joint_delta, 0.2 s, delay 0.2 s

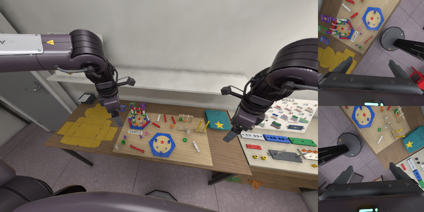R joints 143 52 -128 122 -79 29 92, 405 -240 504, 0 0 -100, 87 -50 0, 110. L joints 145 51 -131 122 -77 30 92, 405 239 505, 0 0 -100, -87 -50 0, 110. Torso joints 944. Base. Camera 134 12 876, 68 11 -73, 16 -99 0

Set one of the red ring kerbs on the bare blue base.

R502502502505499501504500 L503504501505498500502500 B582513506
